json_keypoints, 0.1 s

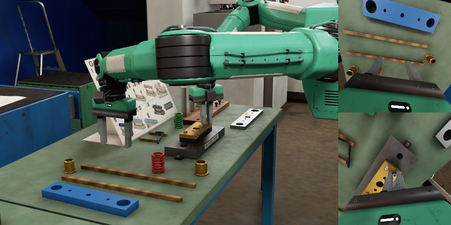R 498 -58 72, -1 -2 -100, -68 -74 2, 12. L 595 371 121, 1 0 -100, 100 0 1, 68. Base. Camera -46 1349 513, 42 -87 -26, -90 -43 -3
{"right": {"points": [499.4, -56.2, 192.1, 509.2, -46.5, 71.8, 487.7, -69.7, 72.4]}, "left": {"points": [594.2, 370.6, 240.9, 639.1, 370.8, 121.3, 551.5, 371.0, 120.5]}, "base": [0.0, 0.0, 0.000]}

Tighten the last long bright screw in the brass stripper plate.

{"right": {"points": [500.5, -56.4, 191.5, 508.2, -54.6, 71.3, 489.1, -60.9, 71.7]}, "left": {"points": [594.3, 371.0, 241.1, 639.2, 371.3, 121.5, 551.7, 371.5, 120.6]}, "base": [-0.1, 0.0, 0.000]}
